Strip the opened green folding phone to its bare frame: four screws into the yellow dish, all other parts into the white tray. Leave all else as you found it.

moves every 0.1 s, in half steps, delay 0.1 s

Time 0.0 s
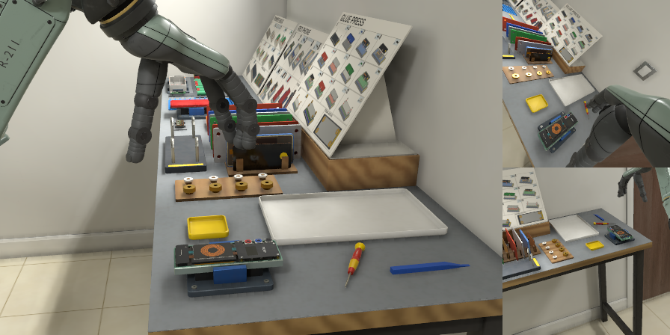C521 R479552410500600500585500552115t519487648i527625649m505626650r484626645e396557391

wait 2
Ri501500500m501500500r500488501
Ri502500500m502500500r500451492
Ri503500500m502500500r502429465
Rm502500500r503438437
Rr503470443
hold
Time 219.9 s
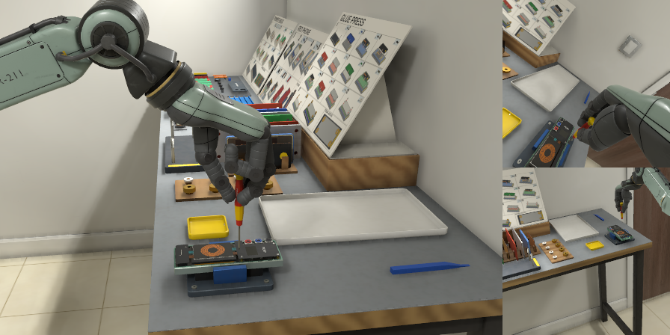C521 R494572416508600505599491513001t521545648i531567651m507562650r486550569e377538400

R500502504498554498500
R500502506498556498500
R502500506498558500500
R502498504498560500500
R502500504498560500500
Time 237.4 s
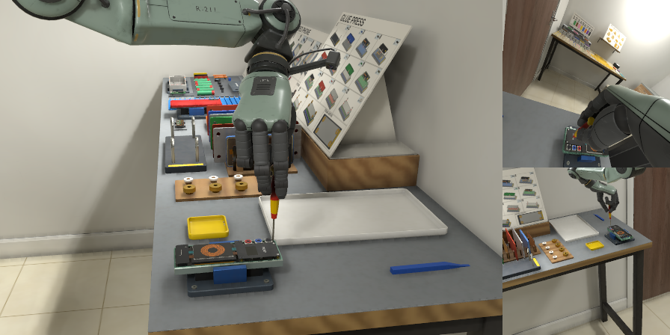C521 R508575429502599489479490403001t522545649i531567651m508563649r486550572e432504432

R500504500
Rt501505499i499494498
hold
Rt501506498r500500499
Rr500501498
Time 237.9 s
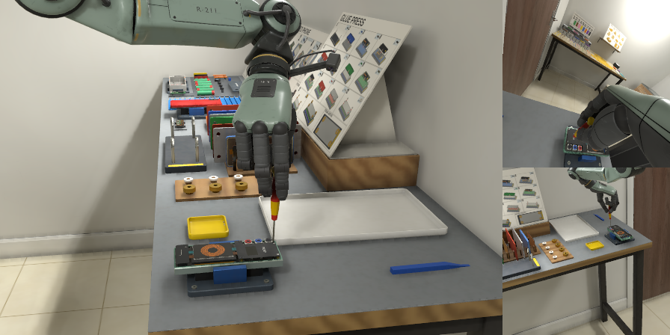C521 R508575429502599489479490403001t522545649i532567651m508563649r486550571e432503432

Ri498494497
R500504500500498500500
R498504500500482500500
R496504500500466500500
R494504498502456500500
R494504498500450500500
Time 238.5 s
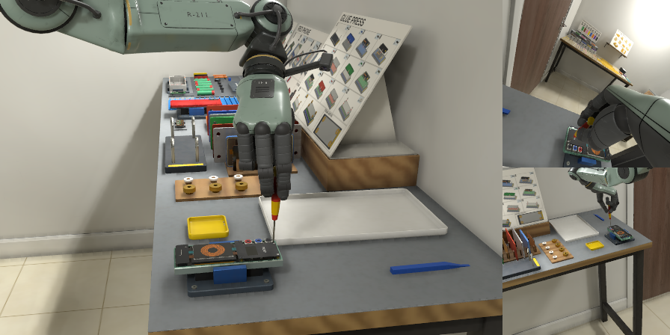C521 R508575429504599489492490401000t523545648i531567650m508562649r486551570e427509430

R494504498500444500500
R496504498500438500500
R494504496500432498500
R494504494500428498500
R494504494500428498500t498506498m500503501
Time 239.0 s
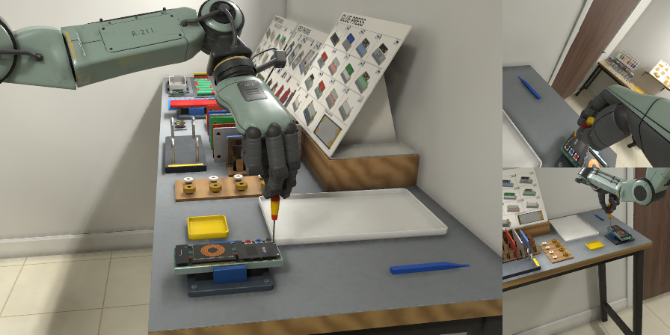C521 R507575429508599493545490411000t524545648i531568650m508561648r486551570e407526421

R496504494500428500500
R496504494500430500500
R498504494500434498500
R498504494502438498500
R498506494502442500500
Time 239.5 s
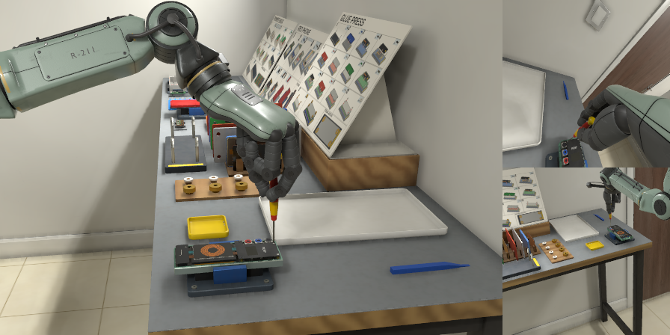C521 R506575427511599499590490458001t521546648i531567650m508563649r486551570e390534410

R498506494502444500500
R498504496502446500500
R500504496500448500500
R502506496500448500500
R502506496502446500500
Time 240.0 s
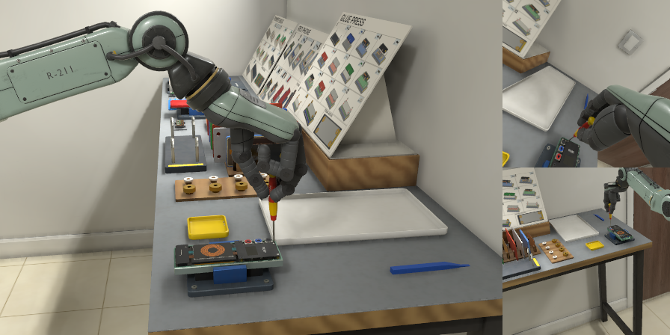C521 R506575427509599505599490509001t521546648i531567650m508563649r486551570e387535404

R502504494502444500500
R502504494502442500500
R502504496500440500500t501505499i498493498m500500501
R504504496500436502500
R504504496502432502500
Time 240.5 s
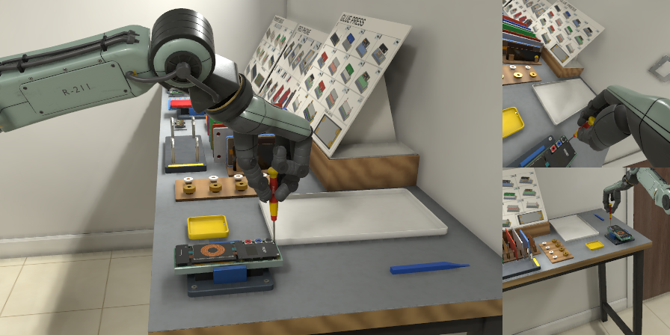C521 R507575426506599509581489558001t521545648i531567650m508563649r486551570e396533400

R504506496502428502500
R504504498500430502500
R504506498500434502500
R504506500500438502500
R504504500500444502500
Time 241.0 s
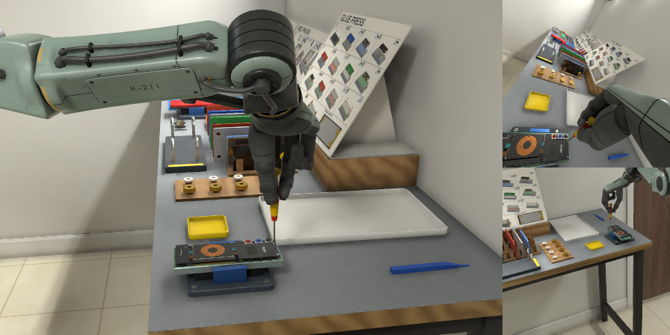C521 R508575425499599511529490595001t521545648i531567650m508562649r486551570e419521395

R504504500500450502500
R502504500500456500500
R502504500500464500500
R500504502500472502500
R500504502498474502500
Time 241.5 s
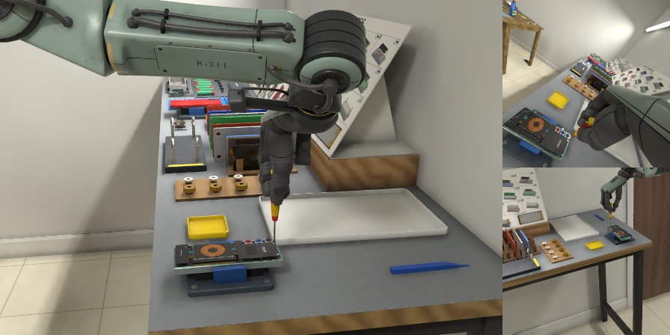C521 R509575425494599510486489598001t521545648i531567650m508563649r486551570e438504395

R500504502498476500500
R500504502500486500500
hold
R498496498500502500500
R498490498500508500500
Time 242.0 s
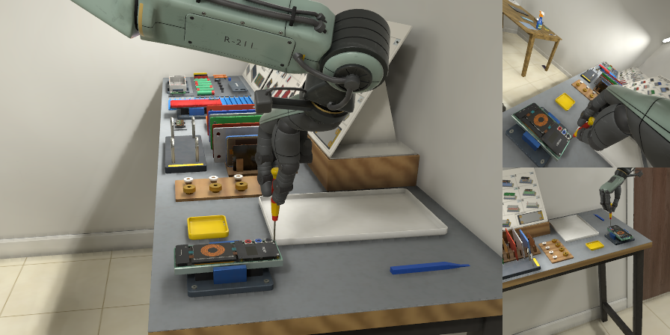C521 R509575426492599509470490595001t521545649i531567650m508563649r486551570e447493397

R498492500500520500500t501505499
R498496500500530500500t501504499i499494498
R496498498500532500500t501505498
R496496500500532500500t501506498
R496498500500536500500i498493498
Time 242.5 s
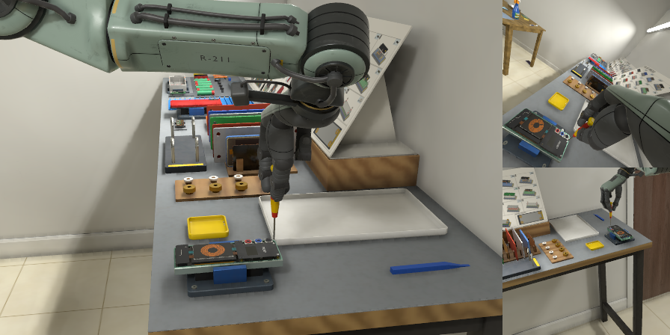C521 R508574425494599510490490599001t521545649i532567650m508563650r486551570e435507395

R496500500500544500500
R496498500500552500500
R496496500500554498500
R494496500500558498500
R494498502500566500500
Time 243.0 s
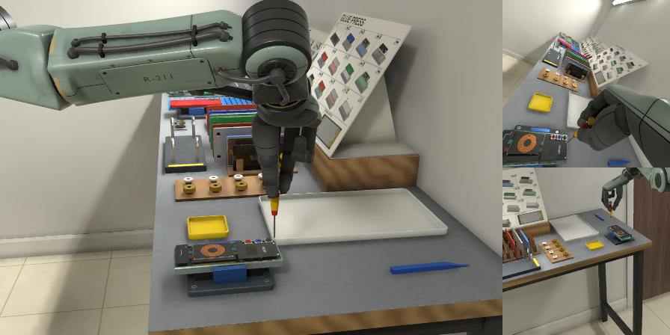C521 R508573425499599511533490594001t521545648i531567651m508563650r486551570e418522396

R494498504500570500500
R496498504500568498500
R496500504500564498500
R496502504500560498500
R498502504498558500500
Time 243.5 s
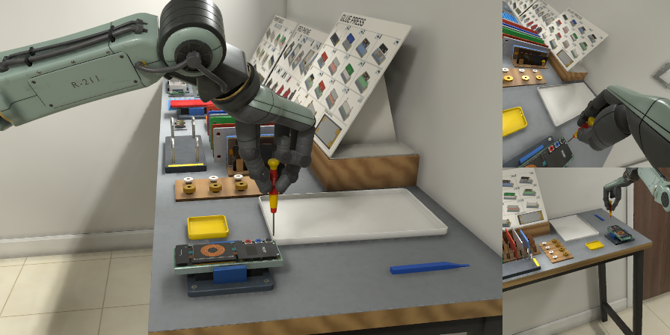C521 R507572426505599510582490556001t521545648i531567651m508563650r486551570e397532400

R498502504498558500500
R498502506498556500500
R498502506498556500500
R500502506498556500500
R500502506498556500500
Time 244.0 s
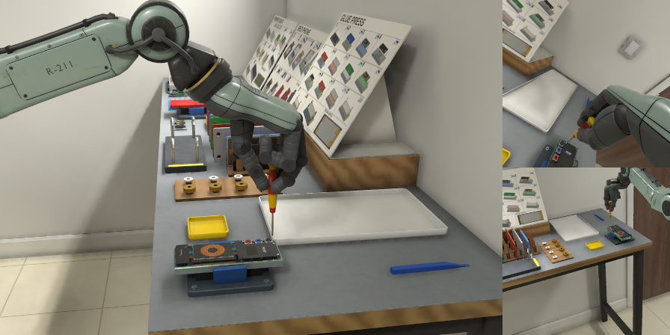C521 R506572426510599506599490504001t521545648i531567651m508563650r486551570e387535404

R502502504498556500500
R502500504498556500500
R502500506498560500500
R502502506498564502500
R504500506498568502500
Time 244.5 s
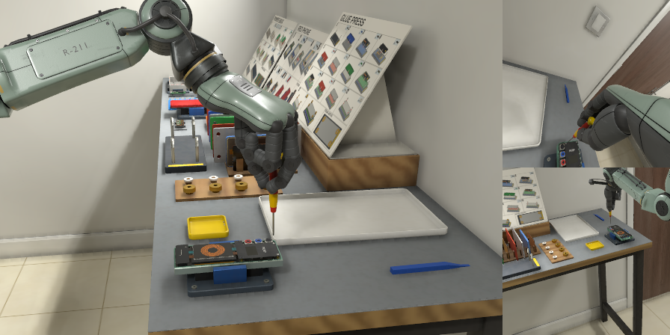C521 R506572427512599501587490451001t521545648i531567651m508563650r486551570e391534410

R504500506498572502500
R504500506498574504500
R506500506498574504500
R506500504498568504500
R504498502498560504500
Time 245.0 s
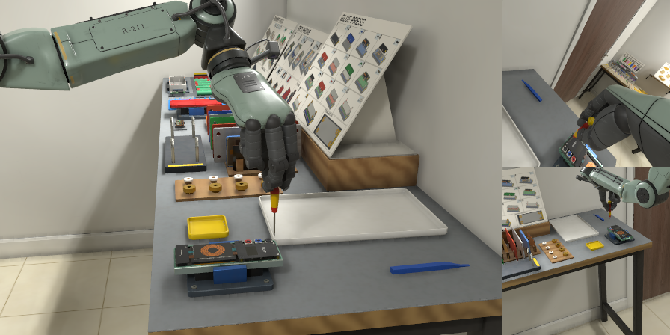C521 R507572428509599493537490407001t521545648i531567651m508563650r486551570e409524422

R502498502500554502500
R502498502500552502500
R502500500500544502500
R502502500500532502500
R502502500500518502500
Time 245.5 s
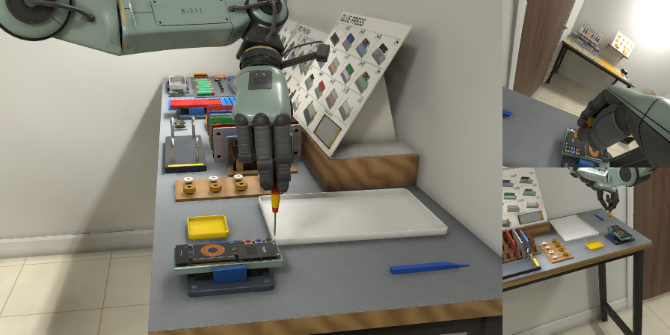C521 R508572429504599489487490401001t521545648i531567651m508563650r486551570e427508430

hold
Rt501504499i498495498
Rr500499501
hold
Rr500499502
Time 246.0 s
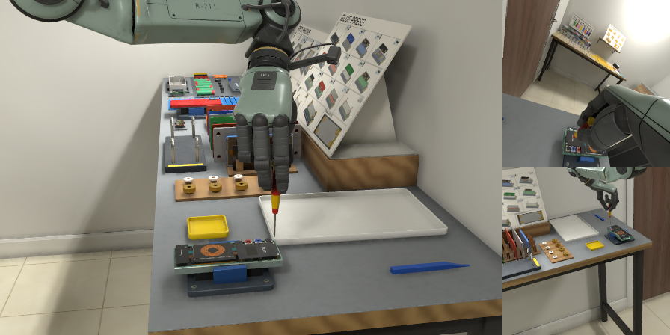C521 R508573429503599489479490403001t521545648i531567651m508563650r486551570e431504431

hold
R500506500
R498512502498502500500
R500514502
R502512502
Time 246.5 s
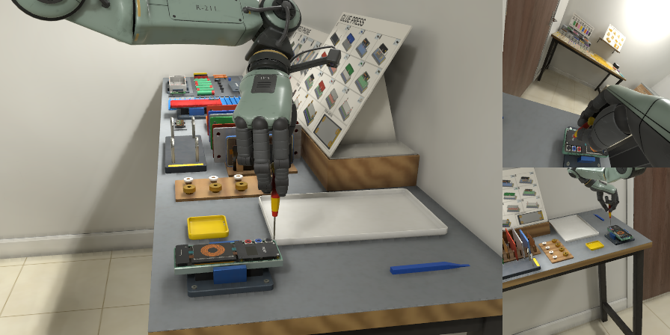C521 R508574429502599488478489403001t521545648i531567650m508563650r486550572e432503432

R500506500
hold
Rt501505499i499494498
Rr500500499
Rt501506498r500501499
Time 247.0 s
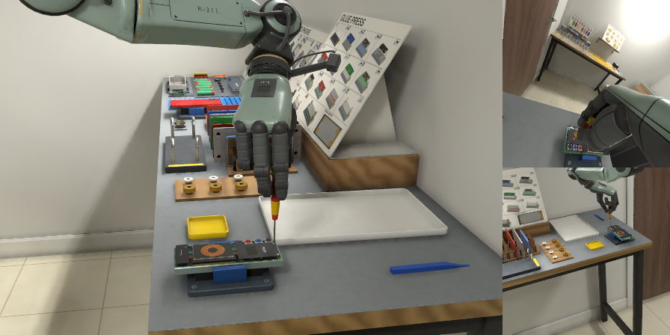C521 R508575429503599488478489403001t521545649i531567650m508563649r486550572e433502432

Rr500501498
hold
R500504498500488502500i498493498
R498504500500472502500
R496504500502462500500
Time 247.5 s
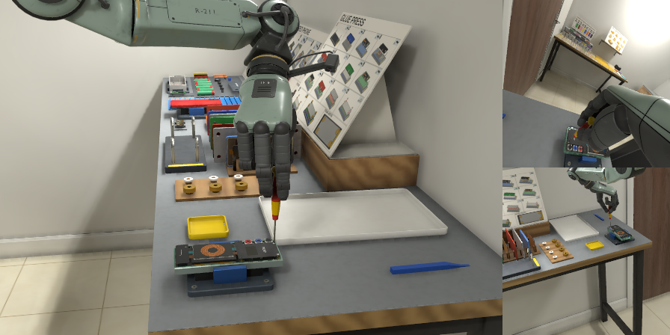C521 R508575429503599488485489402001t521545648i531567651m508563649r486551570e432504432

R494504498500454500500
R494504498500448500500
R494504498500446500500
R494506498500444500500
R494506498500436498500
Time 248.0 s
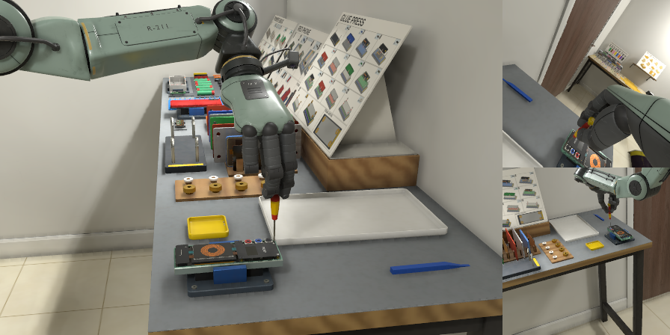C521 R507575429507599491530489405001t521545648i531567651m508563649r486551570e414520425

R494504496500426498500
R494504494500424500500
R494506492500430500500
R496506494500436498500
R496506494502436498500
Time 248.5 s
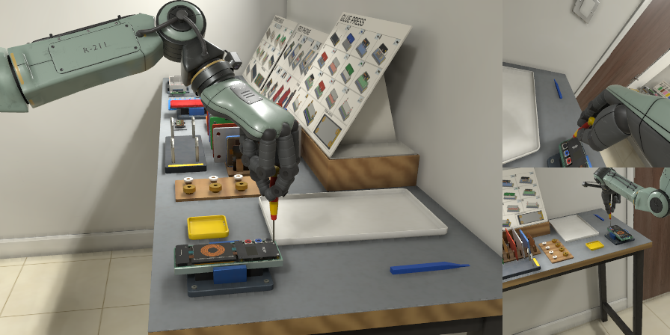C521 R506575428511599497582489443001t521545648i531567651m508563649r486551570e395532413

R498506494502440500500
R498506494500444500500
R498506496500446500500
R498506496500448500500
R500506494502448500500
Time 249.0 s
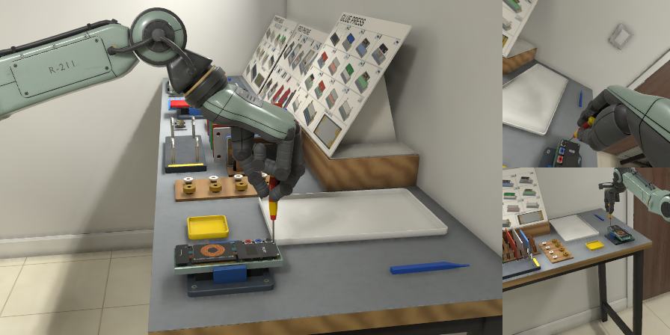C521 R506575427511599503599489494001t521545648i531567651m508563649r486551570e387535406

R500506494502448500500
R500506494500446500500
R500506496500446500500
R502506496502444502500
R502506496500442502500
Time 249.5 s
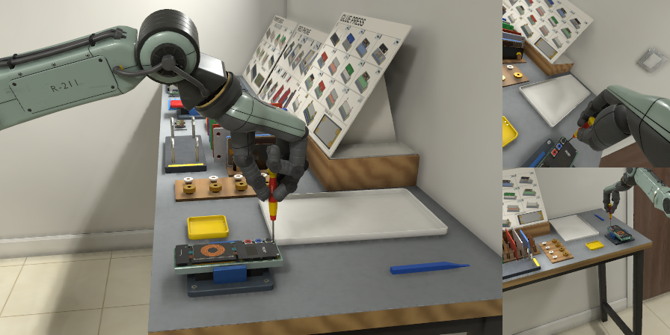C521 R506575426508599509590489543001t521545648i531567651m508563649r486551570e391535402

R504506494500438500500
R504506496502436500500
R504506496502434502500
R504506496500432502500
R504506498500432502500
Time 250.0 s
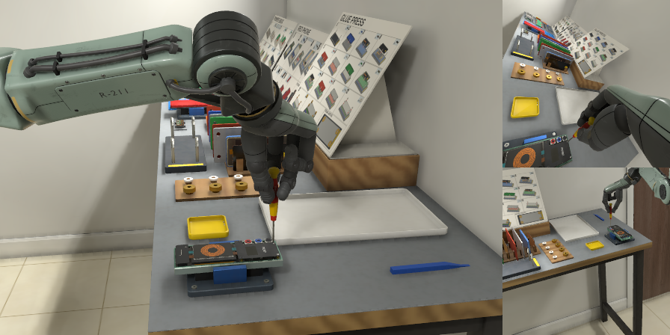C521 R507575426502599512550488586001t521545648i531567651m508563649r486551570e407528397

R504506500500440502500
R504506500500450502500
R502506500500454502500
R502506500498454500500
R502506500498458500500
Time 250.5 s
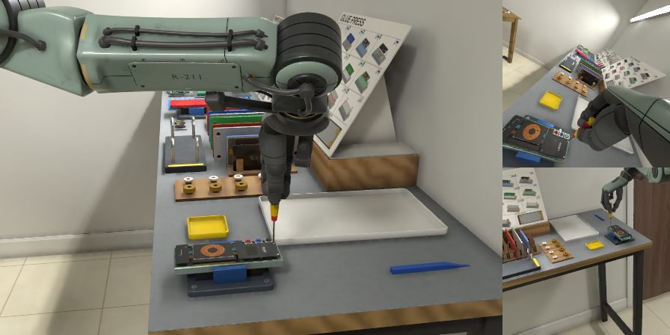C521 R508575425496599511502489599001t521545648i531567651m508563649r486551570e429513395

R502506502500468502500
R500506502500474502500
R500506500500476500500
R500504500500478500500
R500504502498486500500
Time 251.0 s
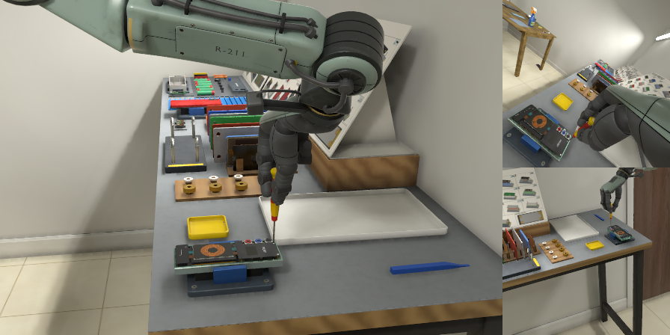C521 R509575425492599510474488596001t521545648i531567651m508563649r486551570e443497396

R500504502
R500498500500504500500
R498492500500510500500
R498492498500520500500
R496494498500528500500t501505499i499494498
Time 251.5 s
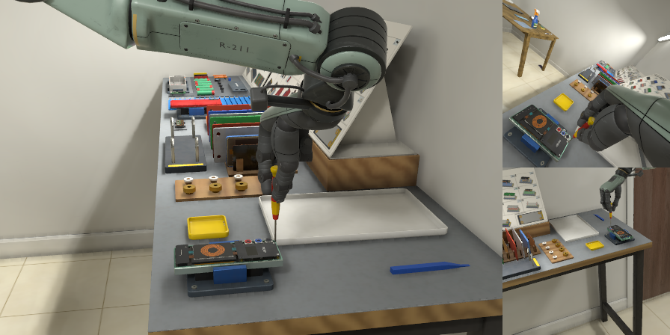C521 R509574426492599509476489596001t521545648i531567651m508563650r486551570e444496396

R494498500500532500500
R496498500500532498500i498493498
R498498500500534498500m500499500
R496498500500542500500
R496498500500552500500
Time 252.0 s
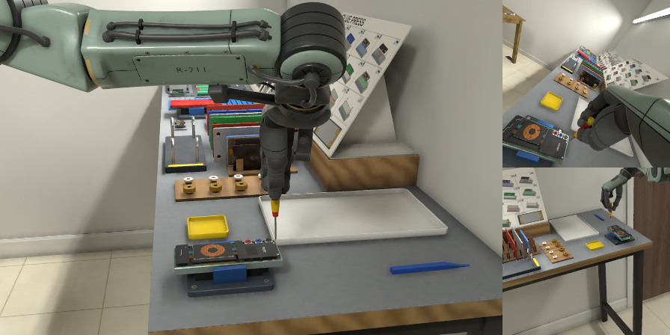C521 R508573425496599511507489599001t521544649i531566651m508562650r486551570e429513395

R494496500502556500500
R494496502502558500500
R494498502500564498500
R494498504498568498500
R494498504500570500500
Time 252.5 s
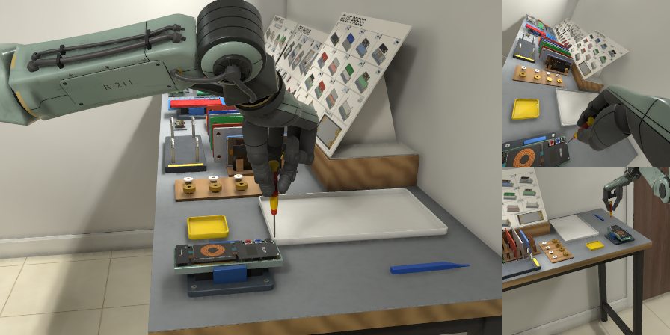C521 R507572425503599512560489579001t521544649i531566651m508562650r486551570e409527397

R496500504500566498500
R498502504498560498500
R498502504498558500500
R498502504498556500500
R498502506498554500500
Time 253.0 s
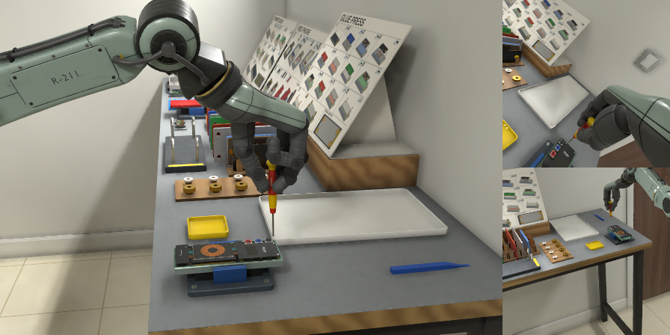C521 R506572426508599509594490531001t521544649i531566651m508562650r486551570e391534401

R498502506498554500500
R500500504498554498500
R500502504498556500500
R502502506498556500500
R502502506498556500500
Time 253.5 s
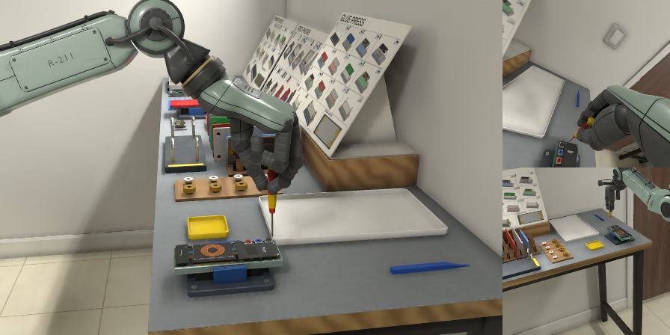C521 R506572427512599503597489479001t521544649i531566651m508562650r486551570e387535406

R502500506498558500500
R502500506498564502500
R504500506498568502500
R504500506498570502500
R504500506498570502500
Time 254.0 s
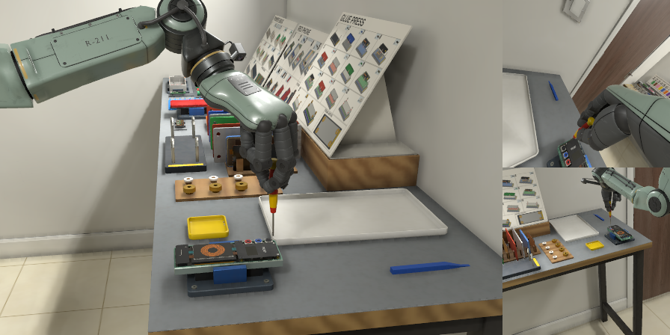C521 R506572428512599497568489428001t521544649i531566651m508562650r486551570e396532414

R506500504498570504500
R506500504498570504500
R504498504498562504500
R504498502498554504500
R504498500500550502500
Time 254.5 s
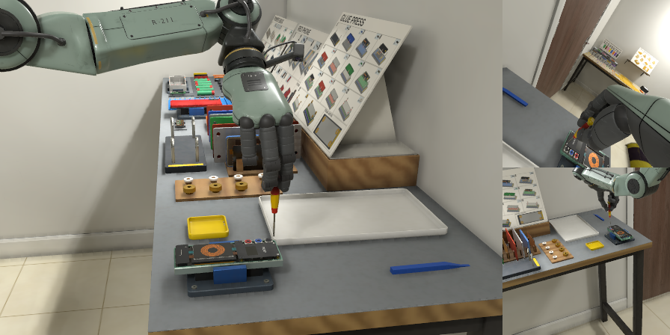C521 R508572429507599490513489401001t521544649i531566651m508562650r486551570e416519426

R502498500500546502500
R502500500500536502500
R502502500500524502500
R500502500500512500500
hold
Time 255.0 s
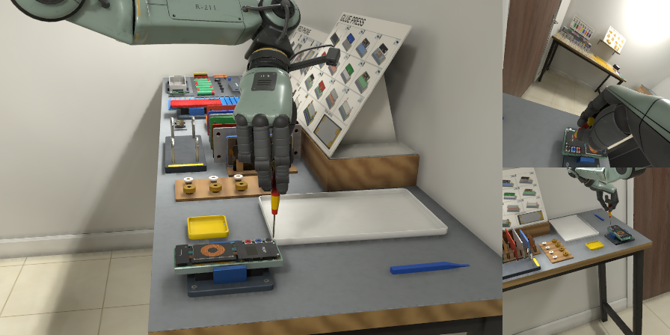C521 R508573429502599488479488403001t521544649i531566651m508562650r486551570e431504432

Rt500504499i499495498m500501500
Rr500500501
hold
Rr500499502
R500502500
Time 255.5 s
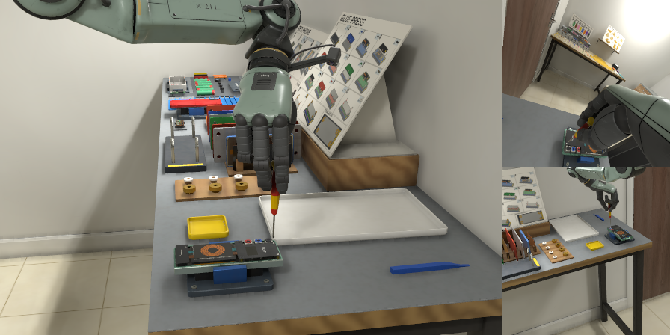C521 R508573429503599488479489403001t521544649i531566651m508563649r486551570e432503432

R500508500502500500500
R500512500502500498500
R500512498
R498510498
hold
